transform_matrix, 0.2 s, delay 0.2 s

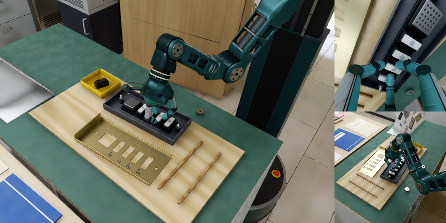R 503 -182 909, -10 -2 -100, -99 -8 10, 26, tips 0 -22 153, 19 11 152, -18 10 152. Base. Camera 1028 234 1591, -58 -42 -70, -62 78 4
matrix: 0.079 -0.992 -0.095 0.503 -0.997 -0.077 -0.019 -0.182 0.012 0.096 -0.995 0.909; gripper: 0.026; thumb: 0.000 -0.022 0.153; index: 0.019 0.011 0.152; middle: -0.018 0.010 0.152
base: 0.000 0.000 0.000

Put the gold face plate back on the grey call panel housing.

matrix: 0.079 -0.992 -0.095 0.503 -0.997 -0.077 -0.018 -0.182 0.011 0.097 -0.995 0.944; thumb: 0.000 -0.022 0.152; index: 0.018 0.011 0.152
